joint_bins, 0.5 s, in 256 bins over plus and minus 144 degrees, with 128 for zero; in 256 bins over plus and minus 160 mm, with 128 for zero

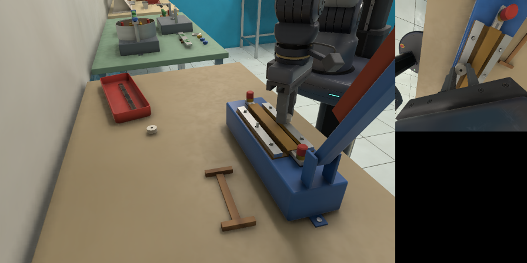R joints -15 38 86 0 57 -84, 507 120 101, -1 0 -100, 99 16 -1, 25. Torso joints 496. Base. Camera 983 391 399, -54 -65 -54, -74 67 -5

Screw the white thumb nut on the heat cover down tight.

128 128 128 128 128 181 0 128 128 128 128
